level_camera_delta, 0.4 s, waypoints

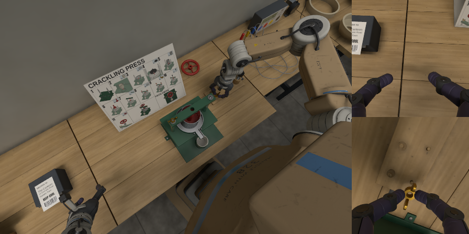R 233 789 412, -1 100 0, 83 1 -55, 13, tips 0 -16 146, 0 13 147. L -300 654 -62, -31 87 39, 77 0 63, 52, tips 0 35 146, 0 -34 147. Base. Camera 855, 1 94 34, 100 -1 0

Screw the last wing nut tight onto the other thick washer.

R470418485500444499487t500505499i500492497 L500500500500500500501t500500500i500499500 B500500500
